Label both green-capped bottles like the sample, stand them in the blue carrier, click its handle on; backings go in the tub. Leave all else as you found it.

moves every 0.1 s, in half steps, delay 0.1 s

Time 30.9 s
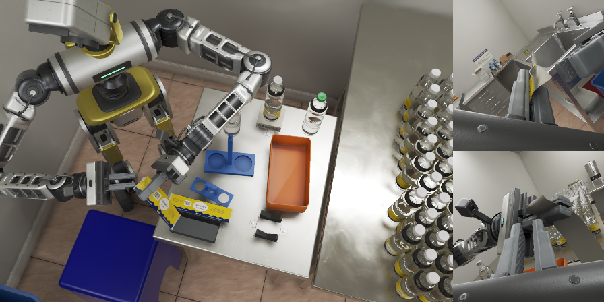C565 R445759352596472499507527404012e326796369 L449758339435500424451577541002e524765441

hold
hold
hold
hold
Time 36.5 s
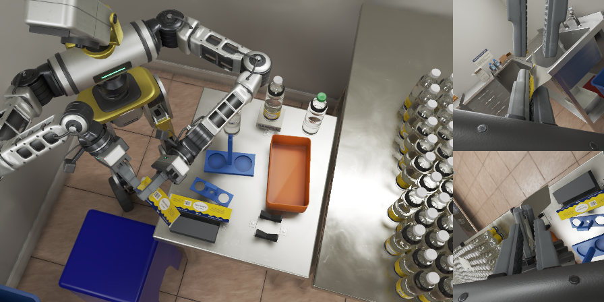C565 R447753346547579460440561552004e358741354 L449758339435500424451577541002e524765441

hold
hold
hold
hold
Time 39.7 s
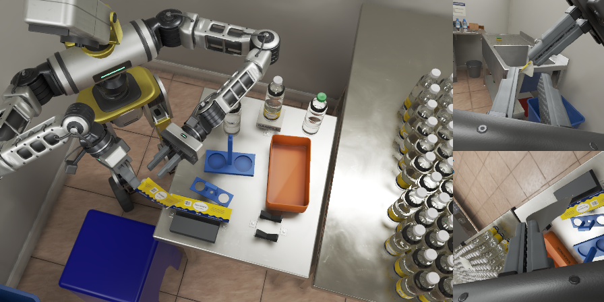C565 R447753346547579460440562552001e357740354 L456754355435500424424509565024e531759457

hold
L500498500495500493489
L500496498485500484500
L501492496476500473500
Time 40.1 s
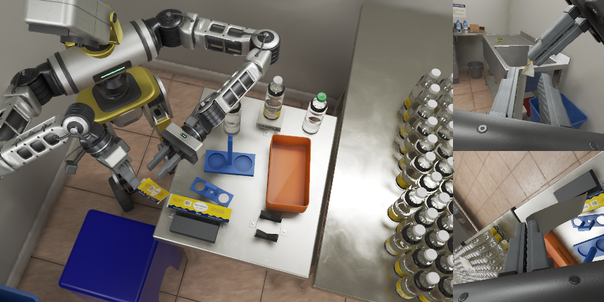C565 R447753346547579460440562552001e357740354 L456753354435500424425516564013e531759457

L501492494471500466500
L501490492468500462500
L501490494468500462500
L501492496475500469500
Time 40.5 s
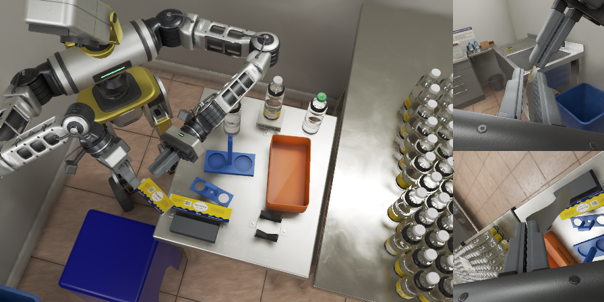C565 R447753346547579460440562552001e357740354 L456751353435500424434550556013e531761455

L501494496483500478500
L502498498490500489500
hold
L500500500500500500500
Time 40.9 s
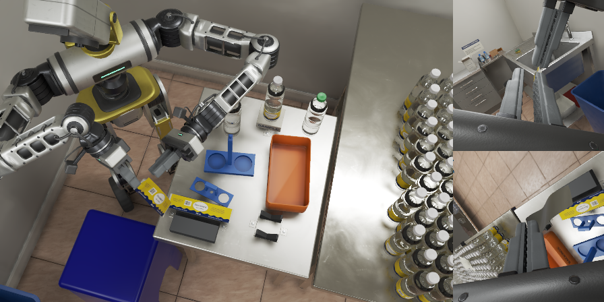C565 R447753346547579460440562552001e357740354 L457751352435500424440561552013e531762455

hold
hold
hold
hold
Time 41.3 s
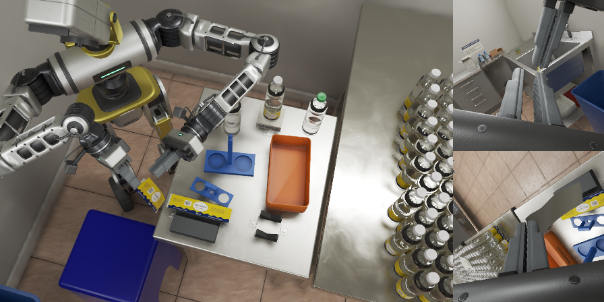C565 R447753346547579460440562552001e357740354 L457751352435500424440561552013e531762455

hold
hold
hold
hold
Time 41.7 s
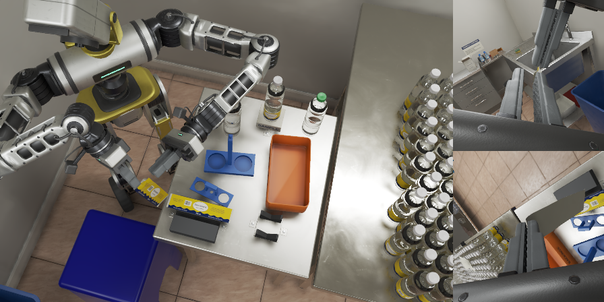C565 R447753346547579460440562552001e357740354 L457750352435500424440561552013e531762455

hold
hold
hold
hold
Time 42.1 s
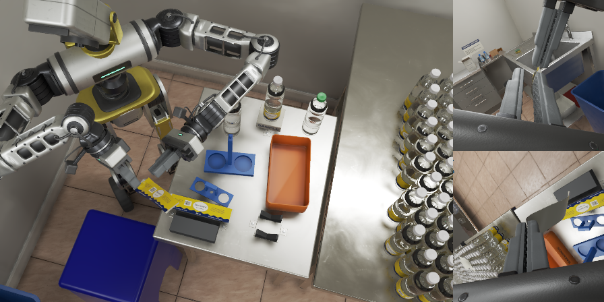C565 R447753346547579460440562552001e357740354 L457750352435500424440561552013e531762455

hold
hold
hold
hold
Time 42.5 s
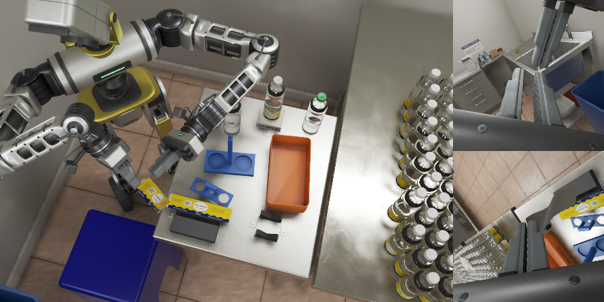C565 R447753346547579460440562552001e357740354 L457750352435500424440561552013e531762455

hold
hold
hold
hold
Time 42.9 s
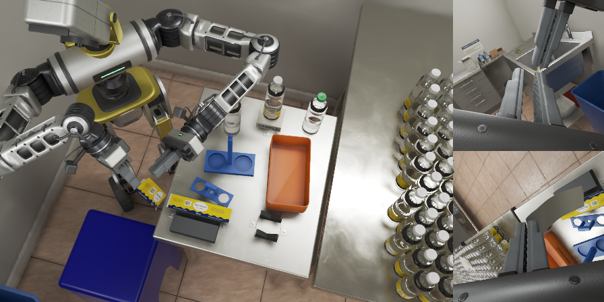C565 R447753346547579460440562552001e357740354 L457750352435500424440561552013e531762455

hold
hold
hold
hold
